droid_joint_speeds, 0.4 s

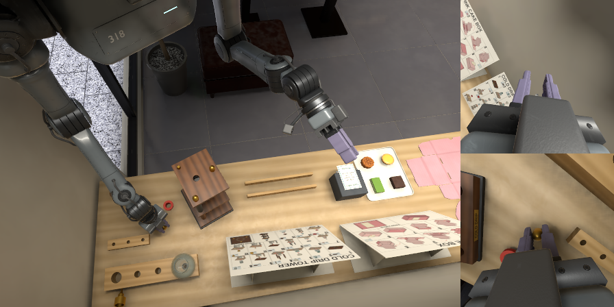R joints -15 5 1 62 -10 -32 -7, 282 -268 56, 25 7 -96, 26 -97 0, 19. L joints -5 6 -6 124 2 -45 46, 570 212 605, 96 -7 -28, 13 -76 63, 26. Torso joints 776. Base. Camera 597 -172 1164, -33 27 -90, 62 78 0

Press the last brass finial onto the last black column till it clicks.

[-0.23, 0.01, 0.04, 0.52, -0.06, -0.29, 0.07, 0.91, 0.00, 0.00, 0.00, 0.00, 0.00, 0.00, 0.00, 0.72, 0.000, 0.000, 0.000, 0.000]
